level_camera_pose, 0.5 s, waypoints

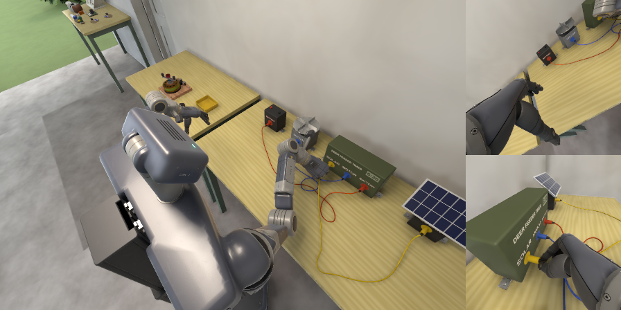R 319 877 600, 48 80 36, 61 0 -79, 0, tips 14 45 124, 16 55 126, 6 45 63, -10 43 56, -22 42 51. L -247 694 741, 0 100 0, -79 0 -62, 96, tips 15 12 123, 21 -106 124, 4 -106 125, -13 -107 122, -28 -104 102. Base. Camera 925, -9 77 63, 99 12 0
R580719400548580536561500421000t500500500i500500500m500500500r500500500l500500500 L438673435500600500421500438096t500500500i500500500m500500500r500500500l500500500 B500500500

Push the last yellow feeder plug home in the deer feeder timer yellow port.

R582719403548579539562500422000t503518492i505475489 L439674436500600500421500438096
